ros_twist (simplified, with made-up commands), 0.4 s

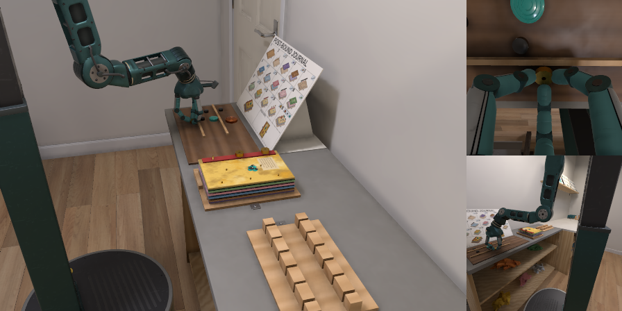R 432 89 28, 0 0 -100, -70 -71 -1, 15, tips 0 -20 151, 17 10 151, -7 4 147. Base. Camera -73 -1148 630, 42 76 -49, 88 -48 0

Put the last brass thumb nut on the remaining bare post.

twist: {linear: {x: -0.031, y: -0.137, z: 0.079}, angular: {x: -0.01, y: 0.01, z: 0.01}}
gripper: {position: 0.001}
thumb: {thumb_x: 0.000, thumb_y: 0.000, thumb_z: 0.000}
index: {index_x: 0.000, index_y: 0.000, index_z: 0.000}
middle: {middle_x: 0.000, middle_y: 0.000, middle_z: 0.000}
cmd_vel: {linear: {x: 0.000, y: 0.000}, angular: {z: 0.000}}
